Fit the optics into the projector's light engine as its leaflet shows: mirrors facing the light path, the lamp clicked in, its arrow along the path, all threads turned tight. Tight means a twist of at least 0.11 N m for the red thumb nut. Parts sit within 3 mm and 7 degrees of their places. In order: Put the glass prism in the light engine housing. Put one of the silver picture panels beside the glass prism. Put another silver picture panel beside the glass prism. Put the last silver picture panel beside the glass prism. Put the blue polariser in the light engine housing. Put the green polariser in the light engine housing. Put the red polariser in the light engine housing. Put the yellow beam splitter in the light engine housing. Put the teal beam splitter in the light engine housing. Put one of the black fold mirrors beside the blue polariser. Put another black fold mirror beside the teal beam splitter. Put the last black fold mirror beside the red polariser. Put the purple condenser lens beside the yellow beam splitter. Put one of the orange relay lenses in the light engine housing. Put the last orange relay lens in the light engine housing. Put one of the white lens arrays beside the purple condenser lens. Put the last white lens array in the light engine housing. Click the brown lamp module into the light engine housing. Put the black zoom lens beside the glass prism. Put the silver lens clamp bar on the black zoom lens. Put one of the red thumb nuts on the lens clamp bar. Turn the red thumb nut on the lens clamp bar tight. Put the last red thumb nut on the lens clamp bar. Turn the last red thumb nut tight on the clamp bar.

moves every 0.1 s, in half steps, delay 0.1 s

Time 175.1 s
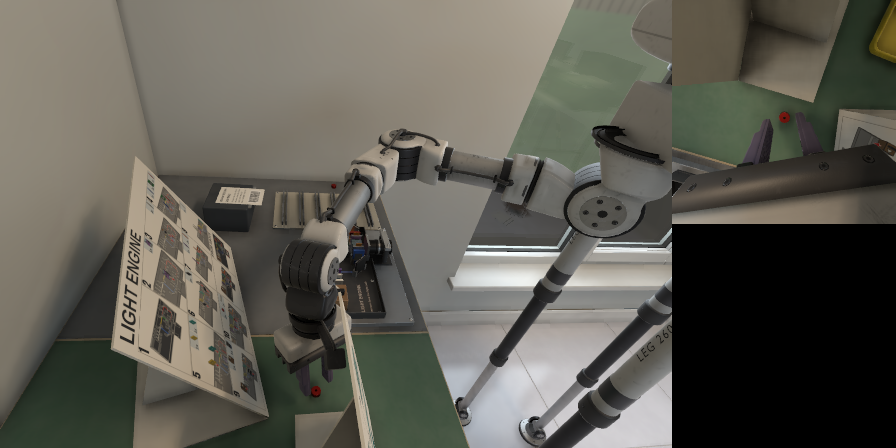C537 R507647328512598482419499441033e540581419

R499530498500500500500e498510494
R500516500
R500506500
R500502500
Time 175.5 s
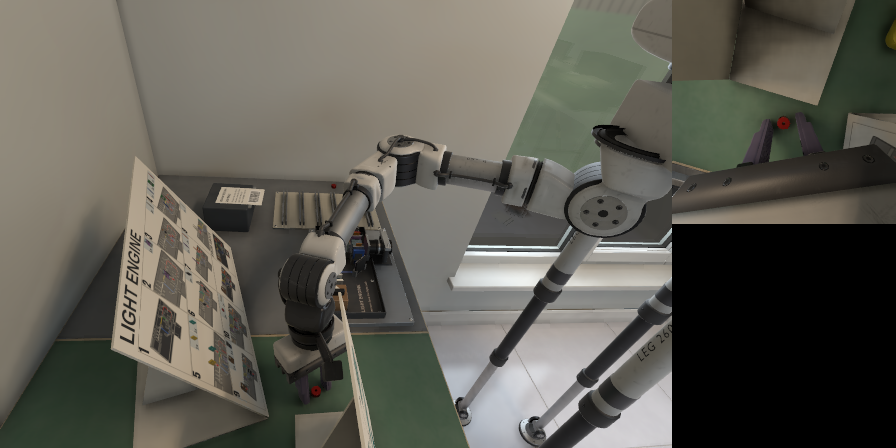C537 R507652328512598482419499441033e540584418

hold
hold
R500502500500500500467
hold
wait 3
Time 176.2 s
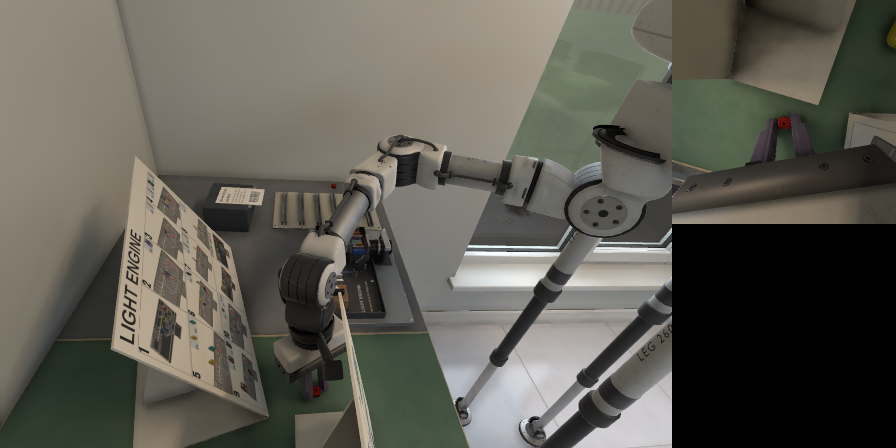C537 R507652328512598483419500441015e540584418

hold
R500490500
R500468500
R500432500
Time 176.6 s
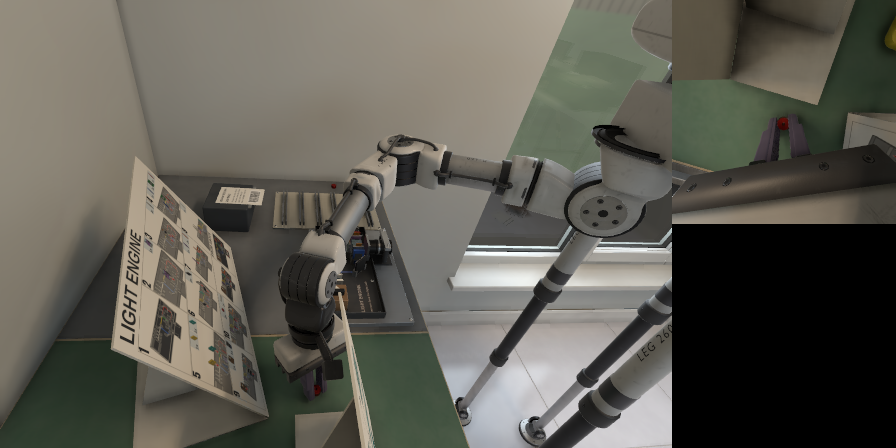C537 R507651328512598482419499441014e540584419

R503400501e499444506
R511392524500492500500
R530408564502476499500
R548442600501462497500e548474579
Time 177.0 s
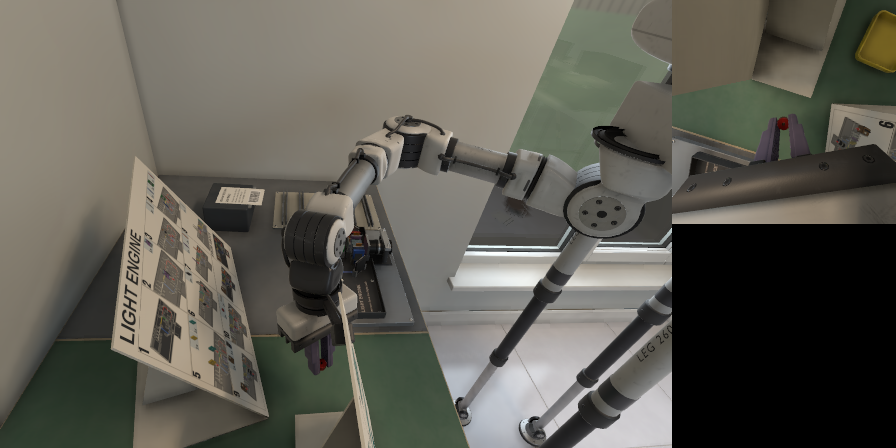C537 R508631331512598483422499438014e541575421

R556474621501454497500e564492597
R560494630502452499500e573502595
R561500635502450499500e581508593
R562506637502450499500e589512587
